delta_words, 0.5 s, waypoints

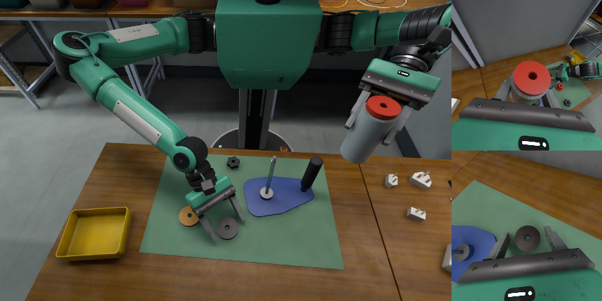R -14 598 226, 41 72 -57, -81 0 -58, 76. L 256 332 303, -50 57 -65, -79 -1 61, 58. Base. Camera 621, -2 79 62, 100 3 0

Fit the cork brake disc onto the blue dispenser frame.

R left 63 up 40 away 37 tipaway 0 open 3 L up 1 away 1 close 6 B500500500
